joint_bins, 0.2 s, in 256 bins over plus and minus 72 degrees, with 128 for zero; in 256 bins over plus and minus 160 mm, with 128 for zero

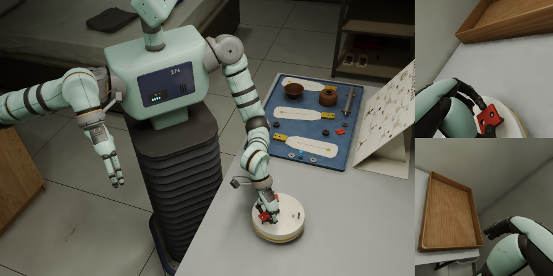R joints 98 80 -59 111 119 -105 88, 471 -241 1281, 0 0 -100, 100 0 0, 81, tips 13 -10 103, 18 89 104, 3 90 105. L joints 28 12 -19 98 40 -112 82, 505 144 893, -10 -12 -99, -95 -29 13, 15, tips 12 -18 91, 16 -53 93, 5 -38 52. Torso joints 317. Base. Camera 1167 -215 1938, -71 21 -67, 37 92 -10

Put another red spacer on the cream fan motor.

128 128 128 128 128 128 128 255 128 128 128 128 128 128 128 128 128 128 128 128 128 128 128 128 1 128 128 128 128 128 128 128 128 128 128 128 128 128
